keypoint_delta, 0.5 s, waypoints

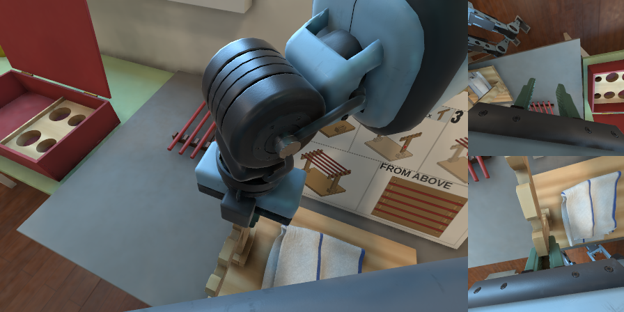R 17 316 129, 0 100 0, 92 0 -39, 12. L -391 226 152, 21 98 2, -63 12 77, 40. Base. Head -8 53. Camera 508, 0 80 60, 100 0 0

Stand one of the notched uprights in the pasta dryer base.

R500501500477501510523501490 L500500501 B500500500 E500500
